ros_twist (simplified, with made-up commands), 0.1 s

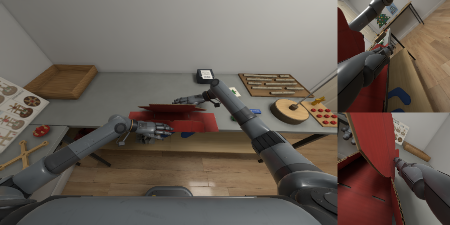R 588 -123 800, -15 30 -94, 16 95 28, 21, tips 57 104 74, 32 130 109, 6 153 101, -22 144 97. L 417 77 787, 10 -28 -95, -8 95 -29, 28, tips 58 -103 74, 33 -142 96, 6 -153 101, -20 -129 111. Base. Head 0 52. Camera 126 0 1370, 62 0 -78, 0 -100 0

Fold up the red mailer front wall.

right_twist: {linear: {x: 0.128, y: -0.009, z: 0.031}, angular: {x: 0.01, y: -0.47, z: -0.01}}
right_gripper: {position: 0.027}
right_thumb: {thumb_x: 0.000, thumb_y: 0.000, thumb_z: 0.000}
right_index: {index_x: -0.001, index_y: 0.013, index_z: -0.021}
right_middle: {middle_x: 0.000, middle_y: 0.000, middle_z: 0.000}
right_ring: {ring_x: 0.000, ring_y: 0.000, ring_z: 0.000}
left_twist: {linear: {x: -0.092, y: 0.000, z: 0.015}, angular: {x: 0.00, y: 0.12, z: 0.20}}
left_gripper: {position: 0.028}
left_thumb: {thumb_x: 0.000, thumb_y: 0.000, thumb_z: 0.000}
left_index: {index_x: 0.000, index_y: 0.000, index_z: 0.000}
left_middle: {middle_x: 0.000, middle_y: 0.000, middle_z: 0.000}
left_ring: {ring_x: 0.001, ring_y: -0.016, ring_z: -0.007}
cmd_vel: {linear: {x: 0.000, y: 0.000}, angular: {z: 0.00}}
head: {pan: 0.00, tilt: 0.00}
